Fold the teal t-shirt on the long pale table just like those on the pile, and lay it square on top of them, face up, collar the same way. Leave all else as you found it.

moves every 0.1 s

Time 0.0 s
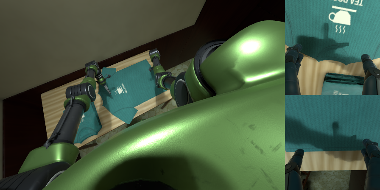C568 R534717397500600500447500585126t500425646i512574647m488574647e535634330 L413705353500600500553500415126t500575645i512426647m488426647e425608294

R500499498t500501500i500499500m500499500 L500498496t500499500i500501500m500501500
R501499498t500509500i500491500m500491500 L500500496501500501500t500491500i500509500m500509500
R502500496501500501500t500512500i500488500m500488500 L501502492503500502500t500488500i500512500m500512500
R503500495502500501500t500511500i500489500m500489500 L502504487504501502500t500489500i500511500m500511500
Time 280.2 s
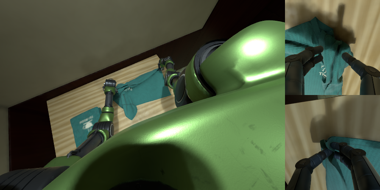C568 R551732425495600508547509412000t500492644i512504646m488505646e550634331 L430719354499600500458500591041t500530645i512472647m488472646e444645253

L501504505
L500500500501501500500
hold
hold
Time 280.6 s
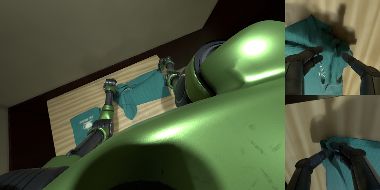C568 R551732425495600508547509412000t500492644i512504646m488505646e550634331 L430720355500600500460500591041t500530645i512472647m488472646e444644255

hold
hold
hold
hold
L500499499
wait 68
L500503499t500499500m500501500
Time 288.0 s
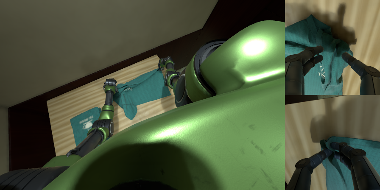C568 R551732425495600508547509412000t500492644i512504646m488505646e550634331 L430720356500600500460500591041t500530645i512472647m488472646e444644255

L500507498t500493499i500506499m500506499
L500511498t500497500i500503500m500503500
L500513497t500492498i500507499m500506499
L500515497t500483494i500514496m500514496
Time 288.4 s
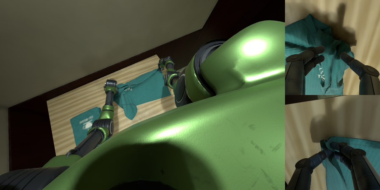C568 R551732425495600508547509412000t500492644i512504646m488505646e550634331 L431723355500600500460500591032t500525645i512475646m488475646e444644256

L500517497t500496500i500503500m500503500
L500517497t500505502i500497501m500497501
L500517497
L500516497t500507502i500495501
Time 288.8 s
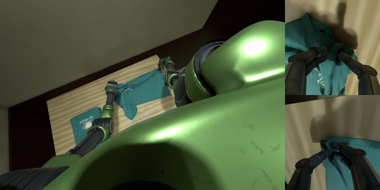C568 R551732425495600508547509412000t500492644i512504646m488505646e550634331 L431730355500600500460500591028t500523645i512478646m488478646e444643257

L500515497
L500513498
L500511498
L499506498
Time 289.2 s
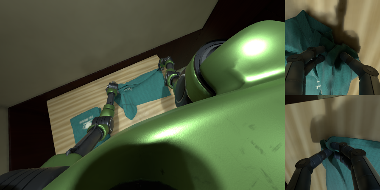C568 R551732425495600508547509412000t500492644i512504646m488505646e550634331 L431735354500600500460500591032t500525646i512476646m488476646e444642260

hold
hold
hold
Lt500496500i500503500m500502500
Lt500495500i500504500m500504500
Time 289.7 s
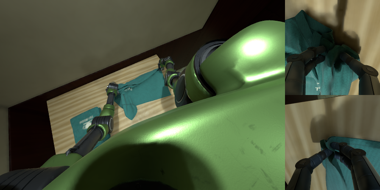C568 R551732425495600508547509412000t500492644i512504646m488505646e550634331 L431735354500600500460500591030t500524646i512477646m488477646e444642260

Lt500495500i500504500
Lt500495500i500504500m500504500
Lt500495500i500504500m500504500
Lt500495500i500504500m500504500
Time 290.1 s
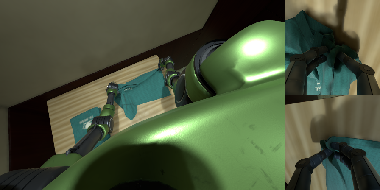C568 R551732425495600508547509412000t500492644i512504646m488505646e550634331 L431735354500600500460500591019t500518646i512482646m488481646e444642260

Lt500495500i500504500m500504500
Lt500495500i500504500m500504500
Lt500494500i500504500m500504500
Lt500494500i500504500m500504500
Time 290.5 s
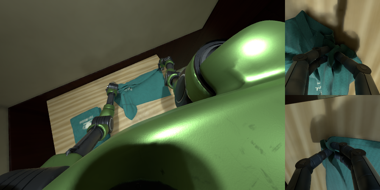C568 R551732425495600508547509412000t500492644i512504646m488505646e550634331 L431735354500600500460500591010t500512646i512486646m488485646e444642260

Lt500494499i500504500m500504500
Lt500494499i500505500m500505500
Lt500494500i500505500m500505500
Li500505500m500505500
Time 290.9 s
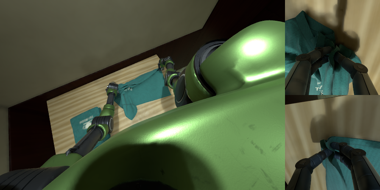C568 R551732425495600508547509412000t500492644i512504646m488505646e550634331 L431735354500600500460500591001t500507646i512490647m488488647e444642260

Lt500495500i500505500m500506500
Lt500494499i500506500m500506499
Lt500497499i500506500m500507499
Li500507499m500508499
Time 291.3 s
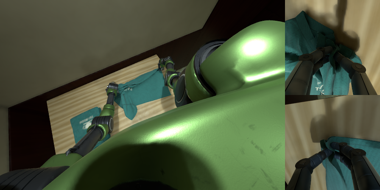C568 R551732425495600508547509412000t500492644i512504646m488505646e550634331 L431735354500600500460500591000t500507647i512492648m488490648e444642260

L500500499t500494497i500504498m500504498
Lt500490496i500506497m500506497
Lt500486494i500509496m500508496
Lt500486494i500510496m500510496
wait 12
L498494498
L496488497501499500500
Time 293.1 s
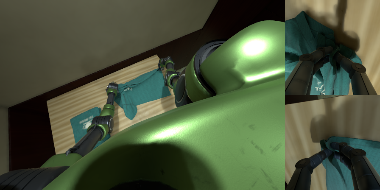C568 R551732425495600508547509412000t500492644i512504646m488505646e550634331 L431735354500600500460500592000t500506647i512493648m488490648e444642260

L494482496502499501500
L493478495502498501500
L492474494502498501500
L491472494502498501500m500509496
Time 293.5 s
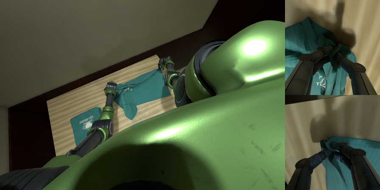C568 R551732425495600508547509412000t500492644i512504646m488505646e550634331 L428728353499600502458497591000t500506647i512493648m488491648e444645254

L491471494503499501500
L491471494503499502500
L491472495503498502500
L491474495
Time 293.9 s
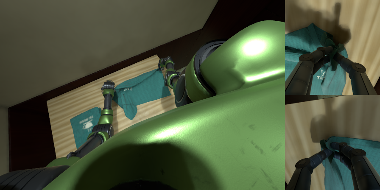C568 R551732425495600508547509412000t500492644i512504646m488505646e550634331 L425718352497600506457493590000t500506647i512493648m488491647e444647248

L492477495502498501500
L494481496
L496488497
hold
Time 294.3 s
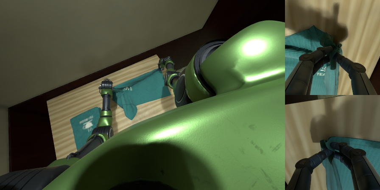C568 R551732425495600508547509412000t500492644i512504646m488505646e550634331 L423712351496600508455491589000t500506647i512493648m488491648e444648245

hold
hold
hold
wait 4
R499482496502500500500 L500489494502500501500t500485492i500512494m500511495
